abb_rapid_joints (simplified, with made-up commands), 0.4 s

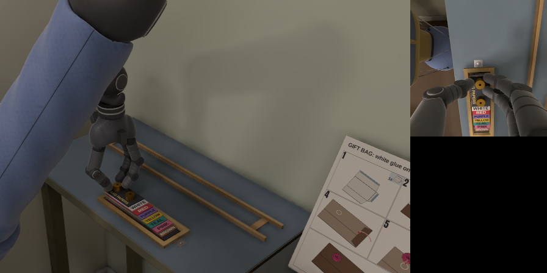R joints 152 18 -119 132 -45 39 -165, 476 6 54, 1 -1 -100, 99 16 1, 18, tips 0 -21 177, 15 19 178, -15 20 178. Torso joints 387. Base. Camera 90 -1007 775, 46 74 -48, 86 -51 4
MoveAbsJ [152.1,17.9,-119.2,132.0,-45.1,38.8,-164.7], v10, fine, tool0;
g_MoveTo 17.9;
Set_thumb [0.0,-20.9,176.6];
Set_index [15.2,19.3,178.1];
Set_middle [-15.2,19.9,178.3];
Set_torso [386.8];
Set_base [0.0,0.0,0.0];

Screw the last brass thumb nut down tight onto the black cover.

MoveAbsJ [152.1,17.9,-119.2,132.0,-45.1,38.8,-164.5], v10, fine, tool0;
g_MoveTo 10.3;
Set_thumb [0.0,-18.0,176.2];
Set_index [15.2,10.7,178.2];
